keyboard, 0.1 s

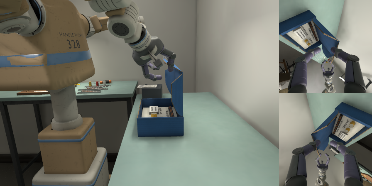R 75 92 625, 46 64 61, -82 57 3, 26, tips 0 -22 146, 0 21 147. L 93 91 881, 38 65 -66, 82 -57 -9, 27, tips 0 23 146, 0 -21 147. Base. Camera 320, -1 24 97, 100 5 0

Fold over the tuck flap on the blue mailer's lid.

R> d5 r1 s5 k3 q2 j4 x2 L> d5 r1 w4 i4 e2 j3 x1 thumb 0 -1 1
